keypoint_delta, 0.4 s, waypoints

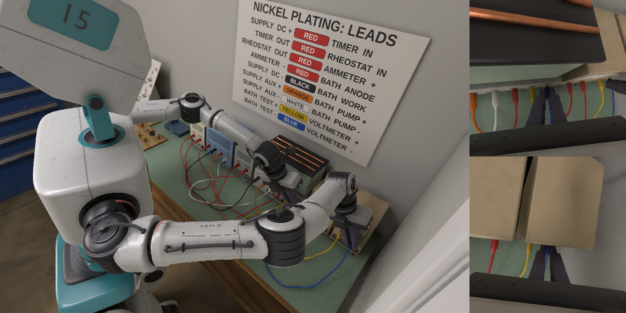R 419 712 488, 42 90 -7, 68 -37 -63, 11. L 260 714 635, 50 87 2, 68 -37 -63, 11. Base. Camera 778, 5 63 78, 100 -7 0

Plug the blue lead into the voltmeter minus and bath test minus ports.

R506501506509495497495502509 L506501506496502510511494496 B500500500
